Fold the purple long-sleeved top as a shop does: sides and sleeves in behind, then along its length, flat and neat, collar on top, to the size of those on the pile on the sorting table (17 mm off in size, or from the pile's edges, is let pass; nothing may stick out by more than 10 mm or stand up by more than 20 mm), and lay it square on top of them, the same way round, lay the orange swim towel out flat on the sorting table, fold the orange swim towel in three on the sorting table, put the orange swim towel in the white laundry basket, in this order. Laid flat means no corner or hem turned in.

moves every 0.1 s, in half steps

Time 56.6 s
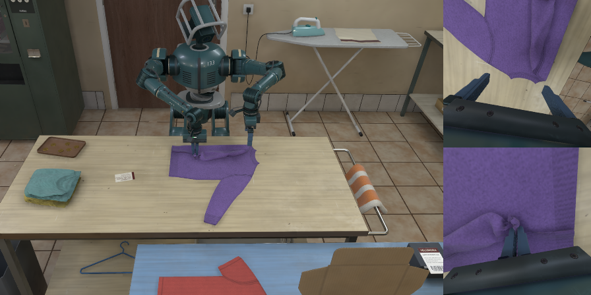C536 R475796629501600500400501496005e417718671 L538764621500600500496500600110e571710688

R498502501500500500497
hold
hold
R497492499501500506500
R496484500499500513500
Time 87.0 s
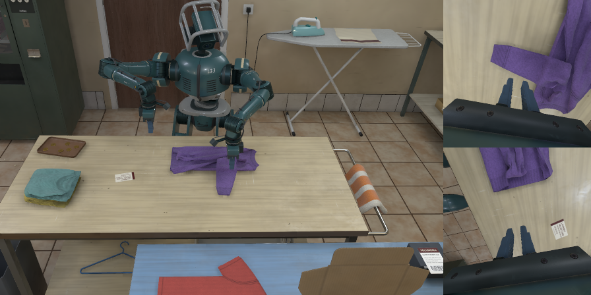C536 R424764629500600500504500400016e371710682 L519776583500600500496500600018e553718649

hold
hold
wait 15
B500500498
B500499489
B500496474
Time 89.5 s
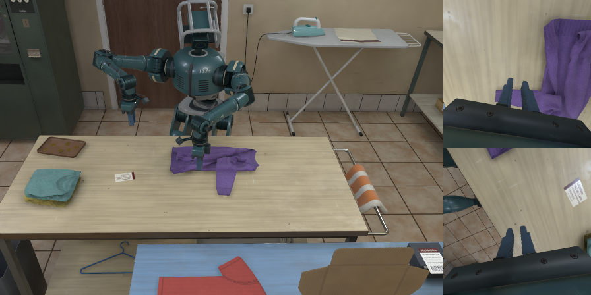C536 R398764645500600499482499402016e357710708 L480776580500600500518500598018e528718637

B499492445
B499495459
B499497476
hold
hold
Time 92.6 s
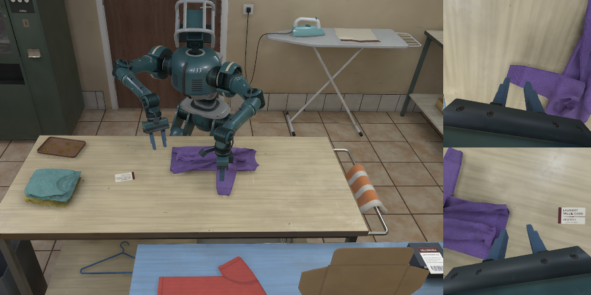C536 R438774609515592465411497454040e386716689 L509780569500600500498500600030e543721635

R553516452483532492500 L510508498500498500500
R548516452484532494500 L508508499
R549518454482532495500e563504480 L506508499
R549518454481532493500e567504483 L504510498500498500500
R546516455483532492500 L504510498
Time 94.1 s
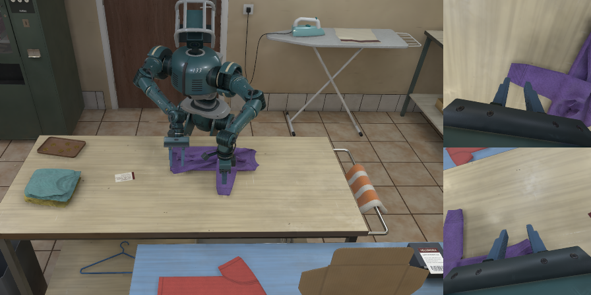C536 R457785590502581442400500496040e412722681 L511784568500600500497500600030e544723635

R502530499
R502530499
R500530500502500499500
R501530502504500500500
R500526509
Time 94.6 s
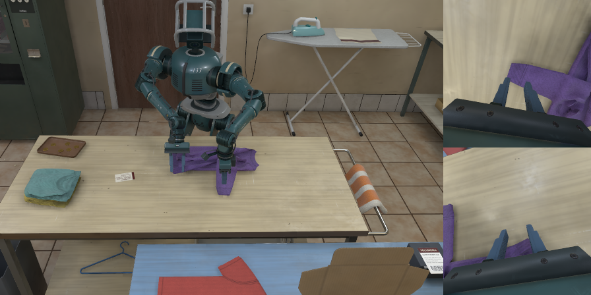C536 R457792590502583444400500496040e414728680 L511784568500600500497500600030e544722635

R499522518
R497512523e477498502
R499504527e473494503
R500502529
R498500529
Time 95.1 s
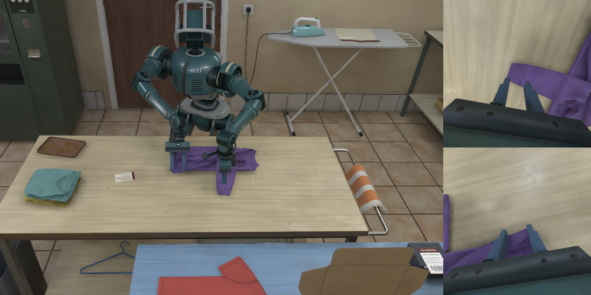C536 R457795596502583444400500496040e408727681 L511783568500600500497500600030e544723635

R498500529
R496500530
R499502531
R499502531
R498500529
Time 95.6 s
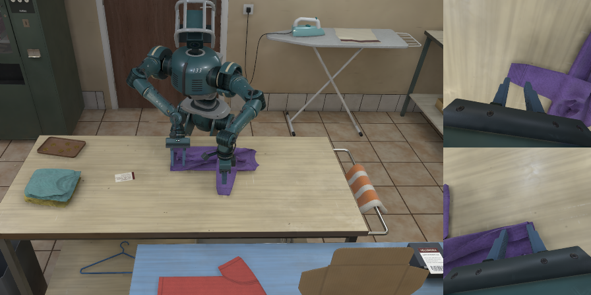C536 R457795604502583444400500496040e403723682 L511784568500600500497500600030e544723635

R498502529
R498502529
R500500529e489484505
R499492522e492480506
R500484515
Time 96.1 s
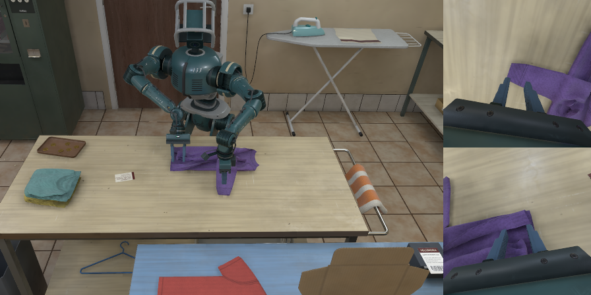C536 R456794612502583444400500496040e400719683 L511784568500600500497500600030e544722635

R501484502
R501486488
R501492478
R501498473
R502502471
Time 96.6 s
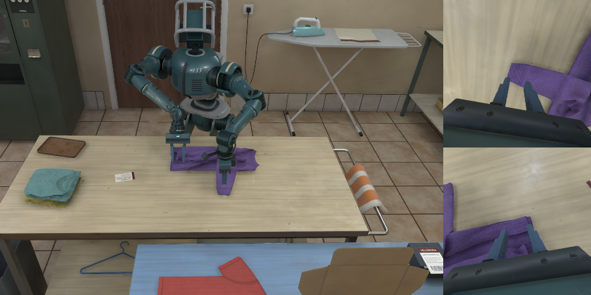C536 R457792608502583444400500496040e401719683 L511784568501600500497500600030e544722635

R501504473
R501514478
R501522487
R501522493
R500518496
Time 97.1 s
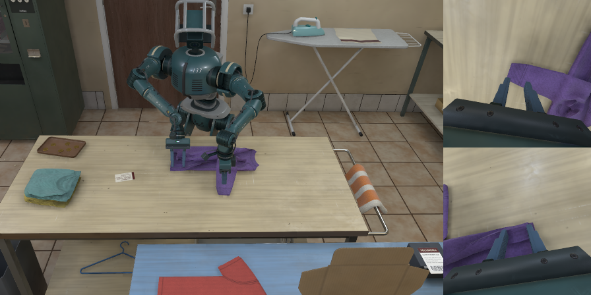C536 R457796603502583444400500496040e404724682 L511784568500600500497500600030e544722635

hold
hold
hold
hold
R499488503
R499474507e495476504
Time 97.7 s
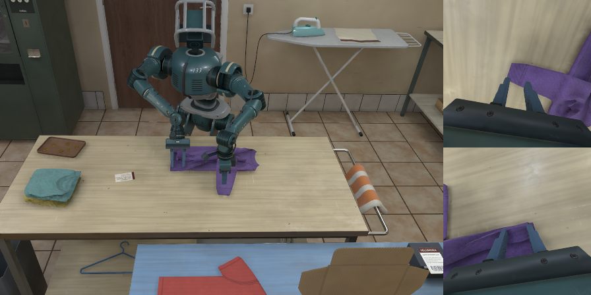C536 R457795604502583444400500496040e404724682 L511784568500600500497500600030e544723635

R496458511502500499500e492468506
R493450514504500500500e486468508
R490446516512500501500e487468510
R489446518518500501500
R483446521522500501500
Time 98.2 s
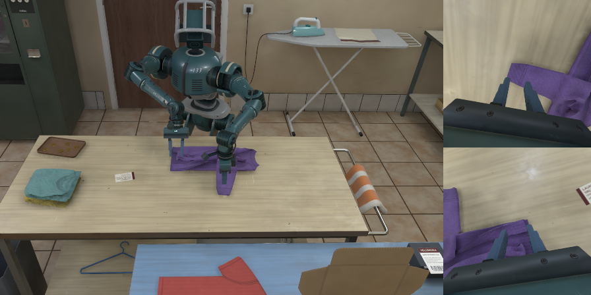C536 R454782608502588452400500496040e401716684 L511784568500600500497500600030e544723635

R481450522522500501500
R481460517518500501500
R486472513512500501500
R492484506
hold
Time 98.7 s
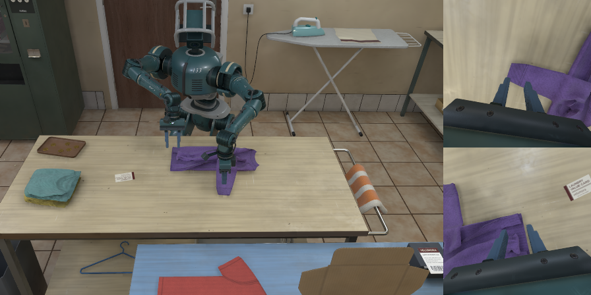C536 R451774611501593462400500496040e399712685 L511784568500600500497500600030e544722635

hold
hold
R489500505503492501500 L500504500500500500497
R474498512505484502500 L501510502
R456494520511476504500 L501516502
R446492527511470506500e451496518 L500518500500502500500
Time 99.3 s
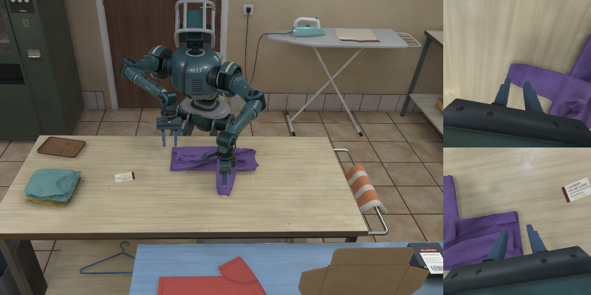C536 R447773613503594465401499489040e394713687 L511785568500600500497500600027e544723635

R441492529511464506500e448496521 L500518500
R440492527511464506500e450502520 L500518500500502500500
R438492528513464505500e455504518 L500520500500502500500
R441492529514466507500 L500520500500504500500
R439492530514466507500 L500520500
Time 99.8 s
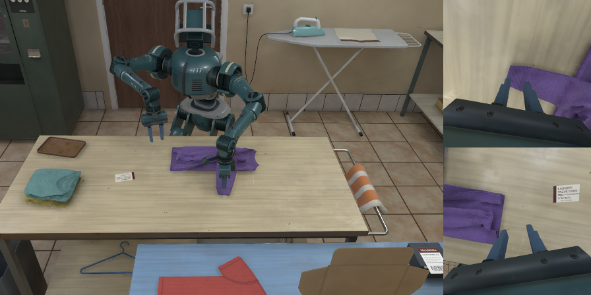C536 R430771621508597479411497455040e381713692 L511790568500600500499500600027e544725635

R438492528514464507500 L501520502
R438492528513464505500 L500520500500502500500
R440492527511466506500 L500518500
R452494524510472507500 L500516500500502500500e498500501
R465496516509480505500 L501514502
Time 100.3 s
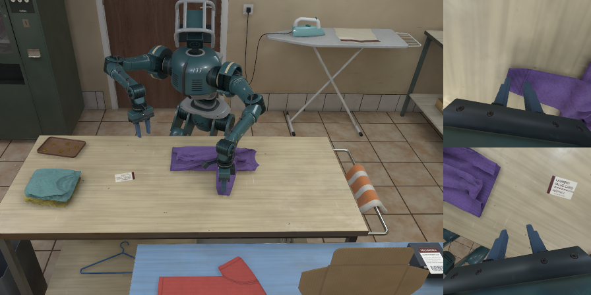C536 R415769629507599492428499430040e372714697 L511795568501600500501500600027e544727634

R482498508505488502500 L500514500
L500516500
L500516500
L500512500
hold
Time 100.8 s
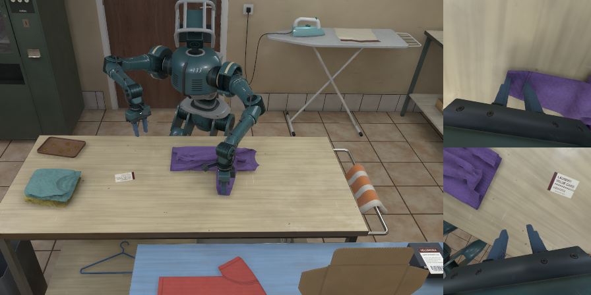C536 R413769630507600495432500426040e372714698 L511799568500600500501500600027e543728634

L500504500
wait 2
L502504499501502502492
hold
L500504500500500500492
L500504500500500500492
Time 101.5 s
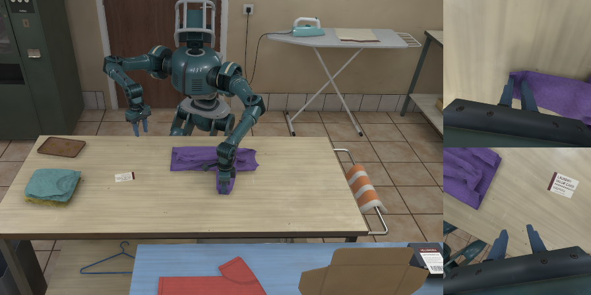C536 R413769630506600494432500426040e372714698 L511799568500600500502500600015e543729634

L500504500500500500494
L501504502500500500495
hold
L503504501502500499497
hold
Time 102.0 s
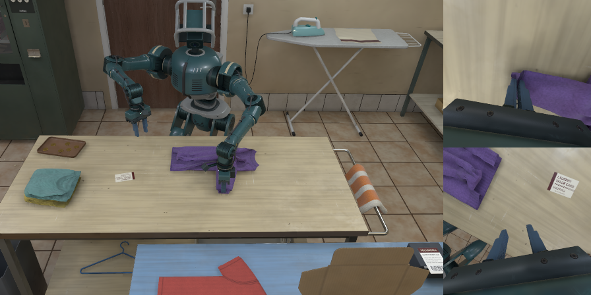C536 R413769630506600494432500426040e372714698 L511799568500600499502501600004e543729634

hold
hold
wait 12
L500490504500498500500
L498472510
L497450517500498500500
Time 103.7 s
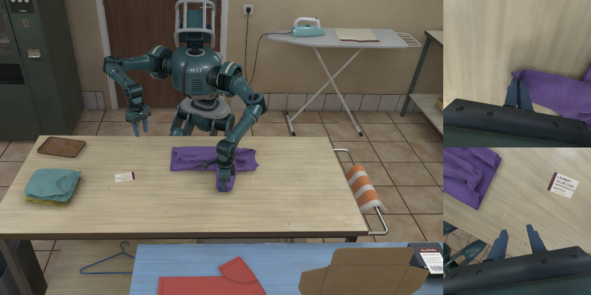C536 R413769630506600495432500426040e372714698 L511795570500600500501500600004e545727635

L495438524500496500500
L493432529500496500500e524462515
Re503492501 L493434534502496499500
L493436538502496499500
L491438539500494500500
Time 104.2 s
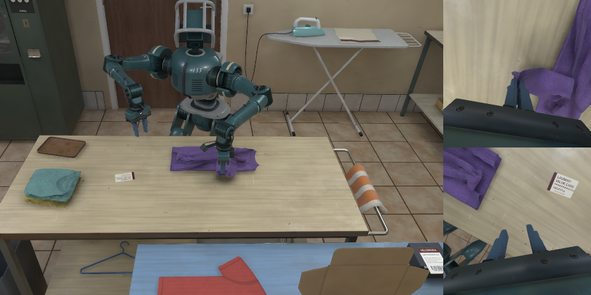C536 R413769630507600494432500427040e372713698 L509778578500600500497500600004e551719639

L490440542500494500500
L490442546
L489446549502496499500
L488448551502494499500
L487452554502494499500e520478520
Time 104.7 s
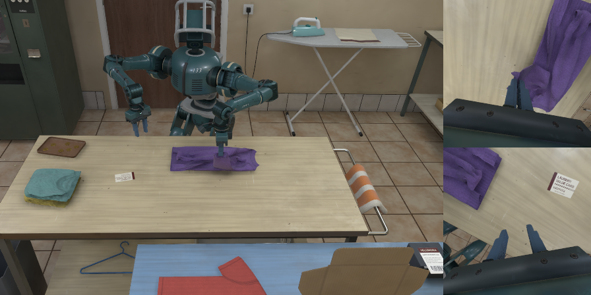C536 R413769630507600495432500426040e372713698 L506763591500600500492500600004e558714644

L488454556500494500500
L488460560498494501500
L487464563498494501500
L487468563496496500500
L487470563494496501500
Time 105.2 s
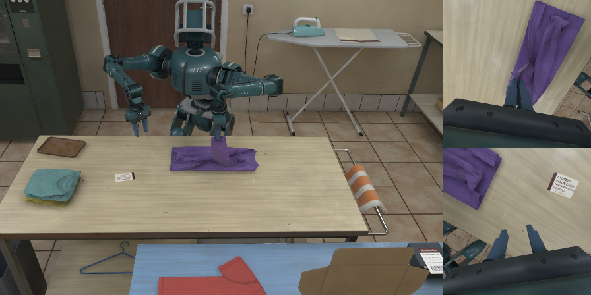C536 R413769630507600495432500426040e372713698 L503753607500600496488504599004e564710649

L485472564491496500500
L486476566491494500500e515488518
L485480568491494500500e515488518
L485484568492496501500e511490515
L485490568491498500500e508490512
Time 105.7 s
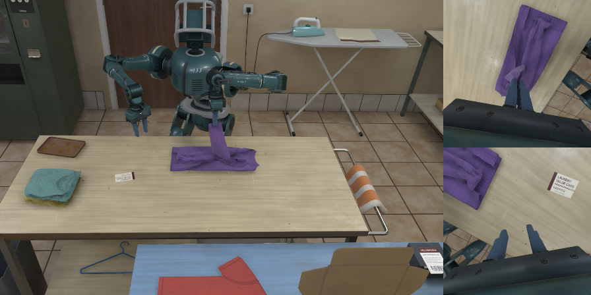C536 R413769630507600495432500426040e372713698 L499748624500599487484513598004e568708653

L484498566491498500500
L482508567490500498500
L481516565490504498500
L480524564488506499500
L481528559489504500500
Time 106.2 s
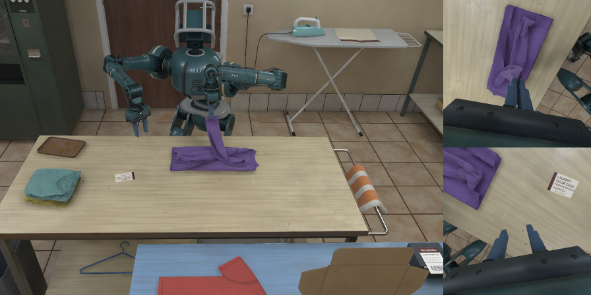C536 R413769630506600495432500426040e372713698 L494751640501598478486522597004e568706654

L485526549493504499500
L489520534496502500500
L494512516
L498504505
hold
hold
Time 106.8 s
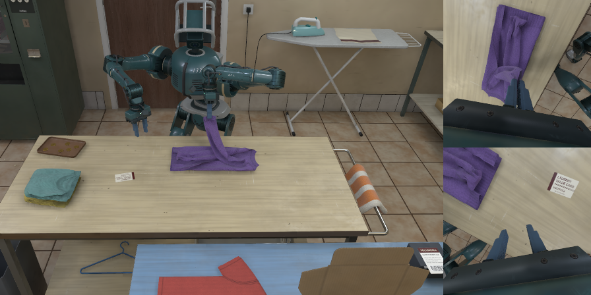C536 R413769630506600494432500426040e372713698 L492755648501597474487525596004e566704653

hold
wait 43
R492500506501498502500 L493504499501508497500
R483500512501492502500 L483508497502514495500e479486492
R473500519502488504500 L473512494504522489500
R467500524502484504500 L468514492508528488500
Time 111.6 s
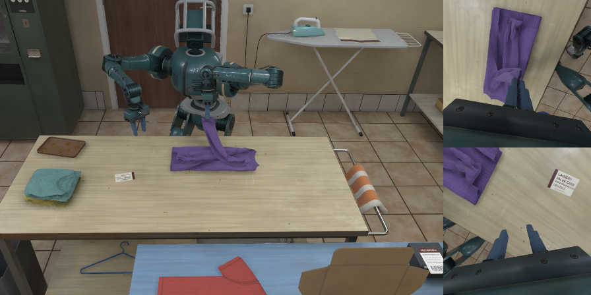C536 R410769632505600495436500423040e370713700 L489756647503597476497524597004e562702652

R467500524504482505500 L466516489509530487500
R469500523504482505500 L466516487508530488500
R470500522504482505500 L467518486507532486500
R471500519502484505500 L470518487507532486500
R474500516502484505500 L474520486508530488500
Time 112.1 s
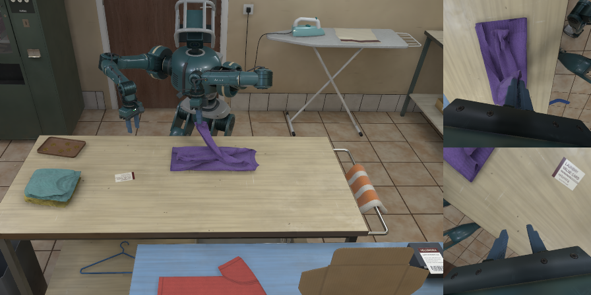C536 R402769638502600499448500415040e365714704 L481760644509598481524516596004e550700645

R480500514502486504500 L475520483508530490500e462500484
R482500513503488501500 L475520483510532489500
R481500511501490502500 L476520480510532489500
R481500511500492500500 L477522478511532491500
R483500510500492500500 L479522477511532491500
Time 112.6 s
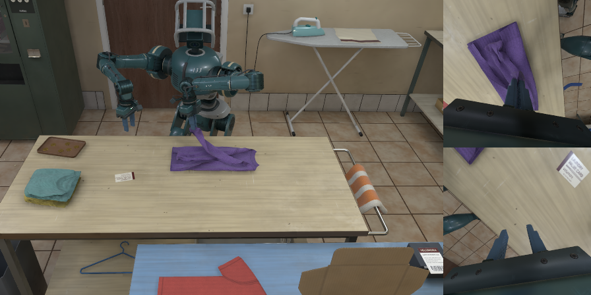C536 R396769641500600500458500409040e361714708 L474766639515598488554503584004e540702641

R484500509500492500500e491496513 L480522476511532491500
R484500509500492500500 L480522474511530491500
R486498508500492500500 L481524471511530491500
R490500507500492500500 L481524471508532490500
R493500503500492500500 L482526471508532490500e465512490
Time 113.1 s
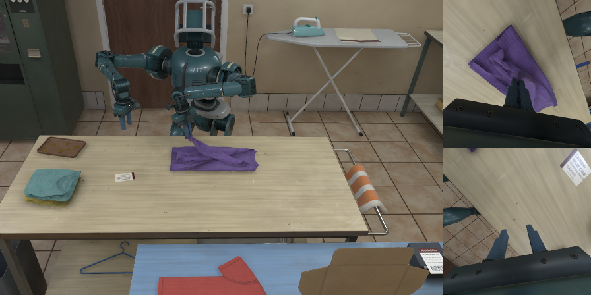C536 R393769644500600500465500406040e359714711 L469772633520598492573490568004e531707637

R496500502500492500500 L484526470511532491500e465512491
R498500501500494500500 L483528468513530490500
L483528466515530489500
L484530464515530489500
L485530461516530491500
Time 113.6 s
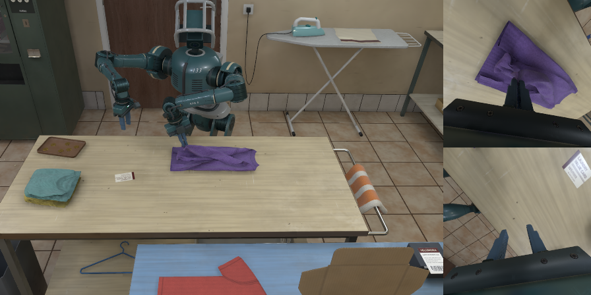C536 R392769644500600500469500405040e358714711 L465779624528596497587476543004e521712634

L486532460516528491500
L487534462515528489500
L490540467512528488500
L490542474512526488500
L494536483508520490500
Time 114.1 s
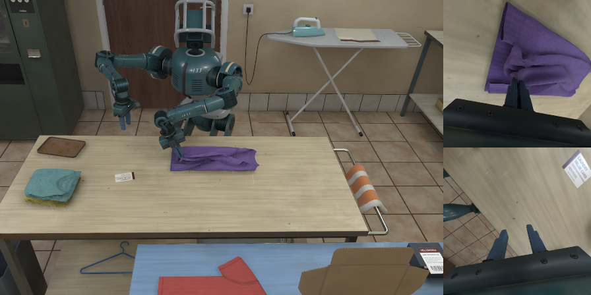C536 R392769644500600500469500405040e358714711 L461790614539592502591461514004e510720633

L497528488506514493500e474514501
L499516494
hold
hold
hold
L497502499
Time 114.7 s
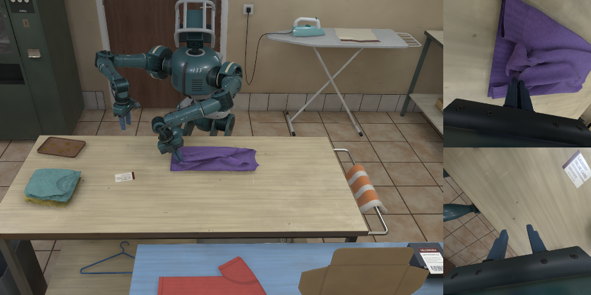C536 R392769644500600500469500405040e358714711 L461794613542591501591458507004e507722633

L496504500
L493506499
L492506497
L492504497
L495504498
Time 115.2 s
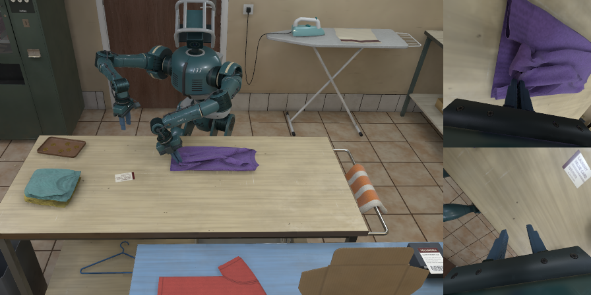C536 R392769644500600500469500405040e358714711 L459795612542591502591458507004e505723633

hold
hold
hold
L498500501501500497512
hold
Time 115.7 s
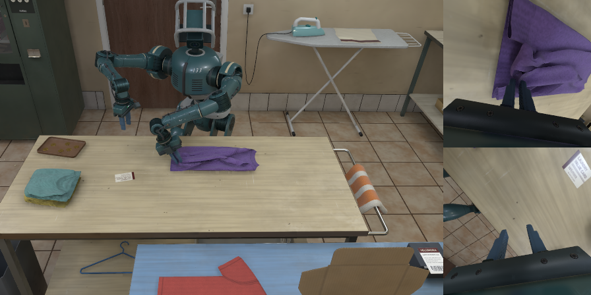C536 R392769644500600500469500405040e358714711 L459795612542591502590458507010e504724633

L500500500500500500500
hold
hold
hold
R500500500500500500540 L484494498501500506500
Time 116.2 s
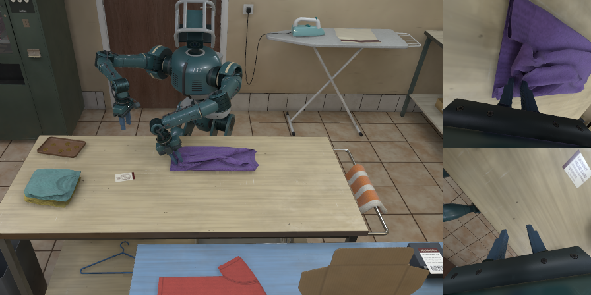C536 R392769644500600500469500405041e358714711 L459795612542591502590458507016e504724633

R500500500500500500540 L469486499499500513500
R500500500500498500540 L471464500496492520500
R502500499500496500535 L483444501494482520500
R506496499500494500500 L502436504494474520500e547460501
R512494497500492500500 L514442507495470518500
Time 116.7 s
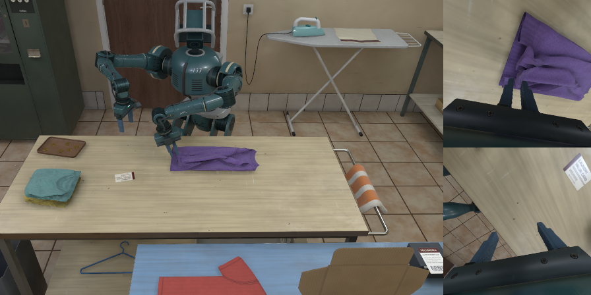C536 R393768644500600500472500404082e359714711 L454785612527596502594473519016e509718633

R519492494500492500500 L530448508494468516500
R525490493500490500500 L537452510494466516500
R530488493500490500500 L546458510494466516500
R533486491500490500500 L551460512494466516500
R537488490500492500500 L556462512496466515500
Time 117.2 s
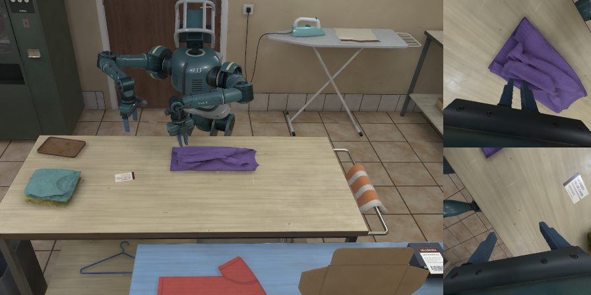C536 R399766642500600500480500402090e362713707 L464772615512599502587489548016e530712635

R541490488500492500500 L558466511496466515500e587488522
R541492488500490500500e528488479 L558472511496466515500e584492526
R542492490500490500500 L558474511496466511500
R543494489500492500500 L561478510498466505500
R548494489500492500500 L564478511499464503500
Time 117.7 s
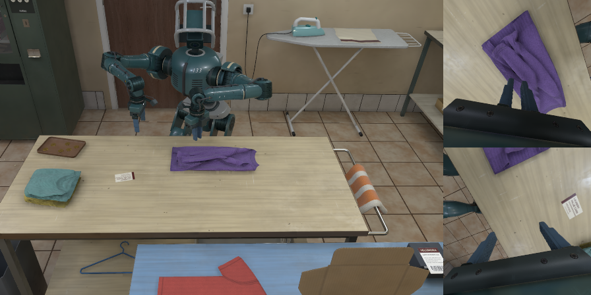C536 R411763639500600500489500401090e369711701 L481764618500600500566500575016e551711641

R553496487500492500500 L568478511500462500500
R560494488500494500500 L573480511502462499500
R564496486500494500500 L577482511502462499500
R568496485500492500500e550492471 L579482510500464500500e560514541
R570496486500492500500e553494472 L579484510500464500500
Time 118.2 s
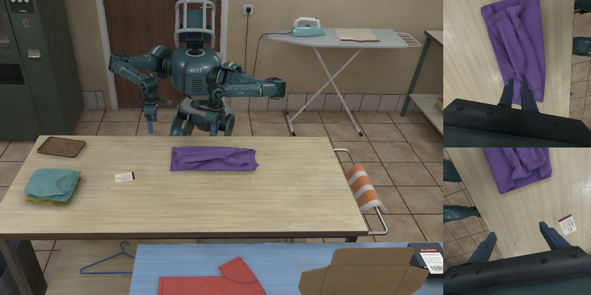C536 R428762635500600500496500400090e380710694 L501759621499600499537501593016e567714650

R572496485500494500500e556498473 L579486510502466499500
R574498484500494500500e559498475 L579490510502466499500
R576498483500492500500 L581490509499468498500
R575498486499492498500 L581492509499468498500
R573500487499494498500 L577496509502470499500
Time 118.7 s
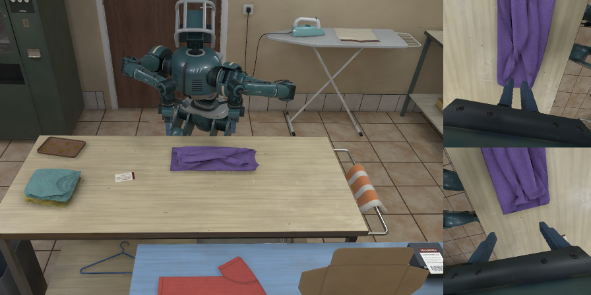C536 R447761631500600500502500400090e396710687 L522756623500600500507500600016e581723661

R560500488500496500500 L563498509502476499500
R544500491 L548498505499482498500
R523500496 L525498502499490498500
L507500501
hold
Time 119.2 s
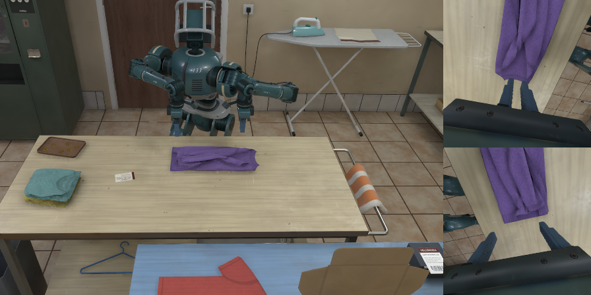C536 R455761629500600501503501400090e406711684 L530756624500600500496500600016e586728667

hold
B500500501
R500500500500498500500 B499501507
B499501517
R502500499 B498502530
B496503542
